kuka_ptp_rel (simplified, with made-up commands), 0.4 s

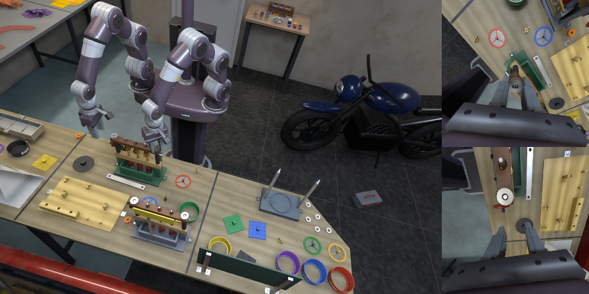R joints 10 5 30 107 -1 38 74, 381 -259 250, 0 1 -100, 99 11 0, 40. L joints -29 13 26 104 1 37 -107, 368 4 239, 0 0 -100, 70 -71 0, 28. Torso joints 719. Base. Camera 1014 337 1132, -64 -6 -77, -25 96 13

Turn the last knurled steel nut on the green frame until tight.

R: PTP_REL {A1 -0.08, A2 -0.08, A3 0.01, A4 0.07, A5 -0.04, A6 -0.01, A7 0.11}
L: PTP_REL {A1 0.01, A2 -0.05, A3 0.14, A4 -0.12, A5 0.18, A6 0.14, A7 -46.37}
L: GRIP(0.0)
